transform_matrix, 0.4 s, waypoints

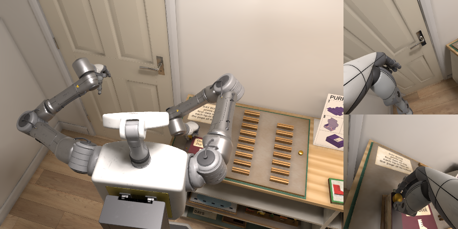R 516 -103 93, 0 0 -100, 81 -59 0, 18, tips 16 33 134, 26 68 135, 7 67 135, -11 46 61. L 585 337 397, 0 0 -100, -100 0 0, 104, tips 9 10 133, 25 -112 135, 7 -113 135, -11 -113 131. Base. Camera -467 -243 1523, 61 14 -78, 15 -99 -6
right matrix: 0.585 0.811 0.003 0.516 0.811 -0.585 0.001 -0.103 0.003 0.002 -1.000 0.093; gripper: 0.018; thumb: 0.016 0.033 0.134; index: 0.026 0.068 0.135; middle: 0.007 0.067 0.135; ring: -0.011 0.046 0.061
left matrix: 0.001 -1.000 -0.002 0.585 -1.000 -0.001 -0.002 0.337 0.002 0.002 -1.000 0.397; gripper: 0.104; thumb: 0.009 0.010 0.133; index: 0.025 -0.112 0.135; middle: 0.007 -0.113 0.135; ring: -0.011 -0.113 0.131
base: 0.000 0.000 0.000

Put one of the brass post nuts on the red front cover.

right matrix: 1.000 0.008 0.001 0.517 0.008 -1.000 -0.001 -0.102 0.001 0.001 -1.000 0.092; gripper: 0.004; thumb: 0.016 0.041 0.132; index: 0.025 0.064 0.134; middle: 0.006 0.064 0.134
left matrix: 0.001 -1.000 -0.001 0.585 -1.000 -0.001 -0.001 0.336 0.001 0.001 -1.000 0.397
